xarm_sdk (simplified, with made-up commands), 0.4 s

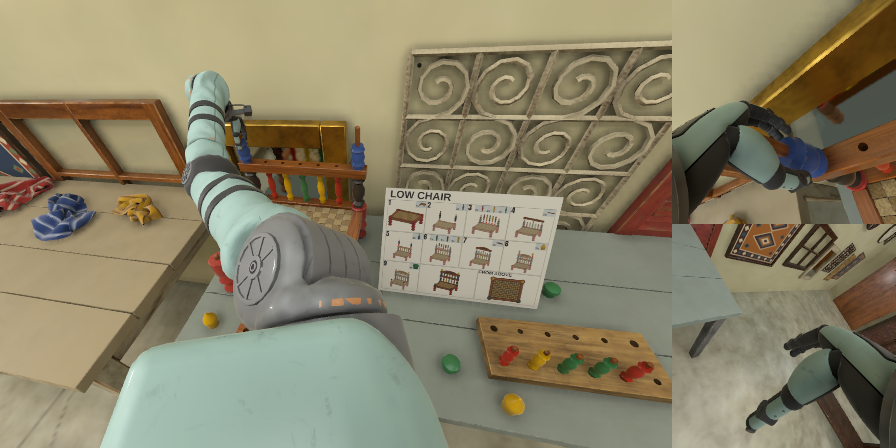R 534 -212 399, -1 0 -100, 100 0 -1, 81, tips 13 -10 103, 18 89 104, 3 90 105. L -147 881 344, -1 2 -100, -2 -100 -2, 50, tips 13 -8 104, 20 -70 105, 6 -71 105. Base. Head 81 43. Camera 40 85 712, 6 72 -69, 99 -15 -7
right.set_servo_cartesian([533.8, -211.5, 398.8, -179.5, 0.1, 89.8])
right.set_gripper_position(850)
right.move_thumb(12.6, -10.3, 103.3)
right.move_index(17.8, 89.0, 104.3)
right.move_middle(3.4, 89.6, 105.3)
left.set_servo_cartesian([-147.1, 881.3, 343.9, -179.0, 0.8, -1.3])
left.set_gripper_position(527)
left.move_thumb(12.7, -8.0, 104.4)
left.move_index(20.3, -70.1, 105.3)
left.move_middle(5.5, -71.1, 105.5)
base.move(0.0, 0.0, 0.0)
head.move(81.2, 43.0)

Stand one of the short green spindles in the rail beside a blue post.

right.set_servo_cartesian([533.7, -211.6, 398.9, -179.5, 0.0, 89.8])
left.set_servo_cartesian([-144.8, 878.5, 403.9, -179.0, 0.8, -1.9])
left.move_thumb(12.7, -8.2, 104.4)
left.move_index(20.2, -70.2, 105.3)
left.move_middle(5.5, -71.2, 105.4)
base.move(-0.2, 0.1, 0.0)
